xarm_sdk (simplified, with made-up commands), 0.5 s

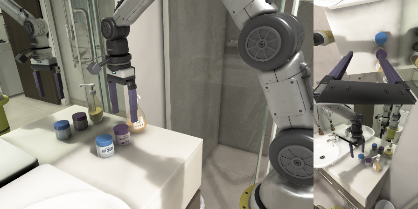R 391 -222 148, 0 0 -100, 82 -57 0, 80. Camera 166 363 429, 20 -90 -38, -98 -19 -4
arm.set_servo_cartesian([391.1, -222.5, 148.2, -179.8, 0.0, 54.9])
arm.set_gripper_position(850)

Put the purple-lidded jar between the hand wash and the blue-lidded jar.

finish()
